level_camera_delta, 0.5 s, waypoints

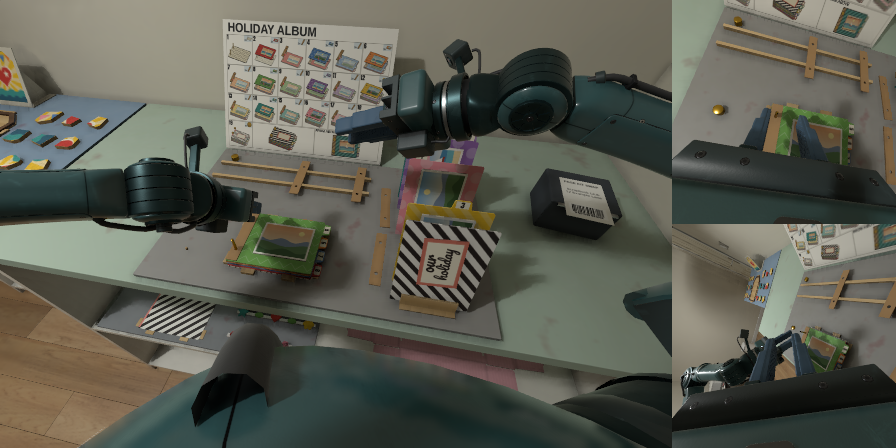R 21 221 366, -81 43 39, 57 71 42, 22. L -166 377 375, 13 75 65, 98 -1 -19, 37. Base. Head -14 49. Camera 471, 0 75 66, 100 0 0

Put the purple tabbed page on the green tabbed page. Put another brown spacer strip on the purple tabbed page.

R648510565525443472500 L574526638497500501500 B500500500 E501499
